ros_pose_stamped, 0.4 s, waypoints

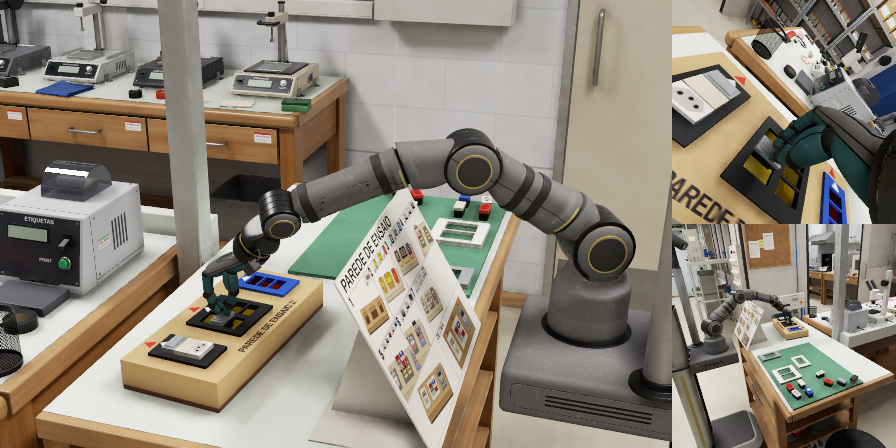R 652 195 83, 2 0 -100, 100 -9 2, 2, tips 13 31 105, 18 46 104, 3 46 104. Base. Camera 21 1417 793, 30 -88 -38, -95 -33 0
pose: {position: {x: 0.6515, y: 0.1949, z: 0.0832}, orientation: {x: 0.738, y: 0.675, z: 0.008, w: 0.006}}
gripper: {position: 0.0025}
thumb: {thumb_x: 0.0126, thumb_y: 0.0307, thumb_z: 0.1048}
index: {index_x: 0.0175, index_y: 0.0457, index_z: 0.1043}
middle: {middle_x: 0.0034, middle_y: 0.0458, middle_z: 0.1043}
base: {forward: 0.0000, left: 0.0000, turn_left: 0.000}

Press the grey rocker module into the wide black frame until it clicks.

pose: {position: {x: 0.6490, y: 0.1943, z: 0.0718}, orientation: {x: 0.738, y: 0.675, z: 0.000, w: 0.003}}
gripper: {position: 0.0101}
thumb: {thumb_x: 0.0130, thumb_y: 0.0286, thumb_z: 0.1038}
index: {index_x: 0.0180, index_y: 0.0532, index_z: 0.1057}
middle: {middle_x: 0.0036, middle_y: 0.0535, middle_z: 0.1065}
